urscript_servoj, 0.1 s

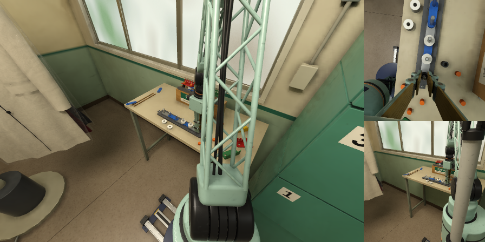R joints 54 26 138 0 16 -54, 324 -401 47, 0 0 -100, -1 -100 0, 19. Torso joints 80. Base. Camera 31 144 665, 45 -58 -68, -79 -61 0
servoj([0.9389, 0.4488, 2.4094, 0.0027, 0.2823, -0.9354])
rq_move(227)
set_torso([0.080])
set_base([0.000, 0.000, 0.0000])

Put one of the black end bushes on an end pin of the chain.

rq_move(205)
set_base([0.000, 0.000, -0.0001])
